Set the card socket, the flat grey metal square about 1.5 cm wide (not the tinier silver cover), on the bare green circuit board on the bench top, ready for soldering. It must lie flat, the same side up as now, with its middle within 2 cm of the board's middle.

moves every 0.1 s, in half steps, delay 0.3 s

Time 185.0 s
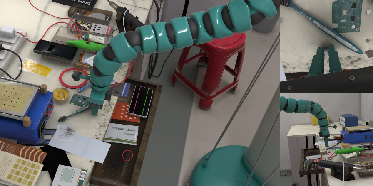C546 R492780493491600501509499600011e549699509

R461512545499514498500
R468532535500514500500
R484532520
R494520506
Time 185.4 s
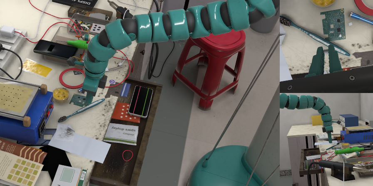C546 R484773502492600501519501598011e541691509

R503510501
R503502501
hold
hold
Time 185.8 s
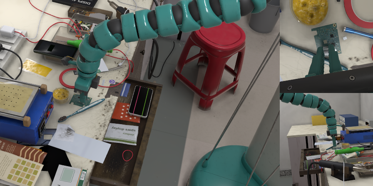C546 R481780505492600502523500597011e536690508

hold
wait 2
R505496497
hold
hold
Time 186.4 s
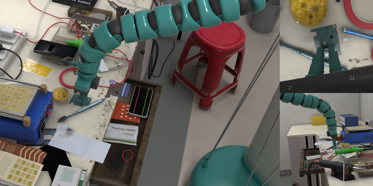C546 R481780505492600502524500597011e536690508

hold
R503500501
R503504501
R501506502
R501506502501500502500
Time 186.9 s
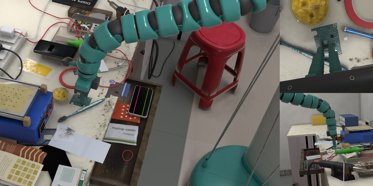C546 R481780505492600502523500597011e536690508

R501504502
R503504501
R503502501
R503502501
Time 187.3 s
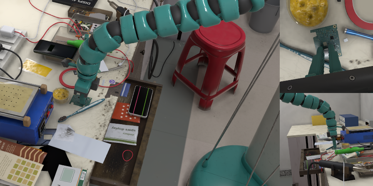C546 R481782505491600502523500597011e535691508

R504498499
R504496499
hold
hold
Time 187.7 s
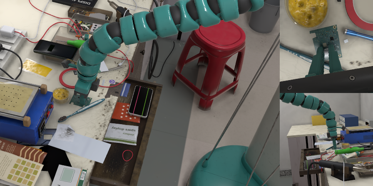C546 R481783505491600502524500597011e535691509

hold
hold
hold
R503496501500500500506
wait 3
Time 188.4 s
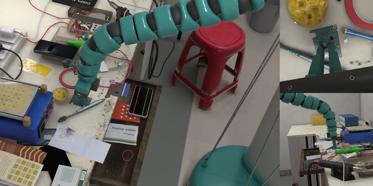C546 R481783505491600502523500597011e535691508

hold
R503488501
R504474499
R507454500
R513438501
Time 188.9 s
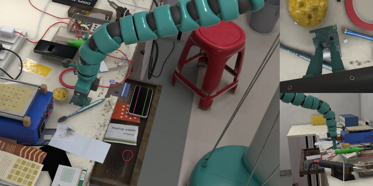C546 R481781505491600502524500597017e535691508

R519430504
R527432504502500499523e532476505
R524450503e525482505
R518470502
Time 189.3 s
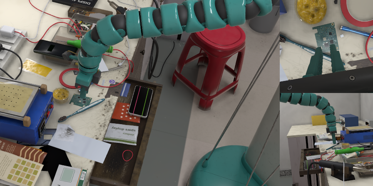C546 R483768506491600502523500597017e541686508

R510486501
hold
hold
hold
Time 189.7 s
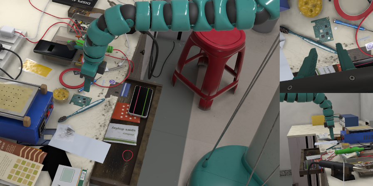C546 R486763506491600502523500597040e545682508

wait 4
R502498503
hold
hold
hold
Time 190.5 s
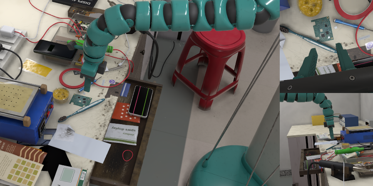C546 R486763507491600503523500597040e545682508

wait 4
R503496501
hold
hold
hold
R502498499
hold
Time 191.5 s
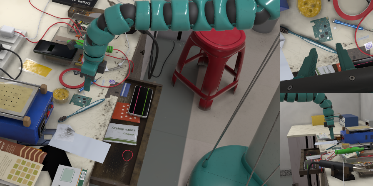C546 R486763507491600503523500597040e545682509

hold
hold
hold
hold
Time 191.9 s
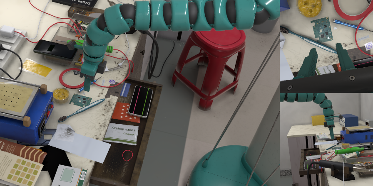C546 R485763507491600503523500597040e545682509

done
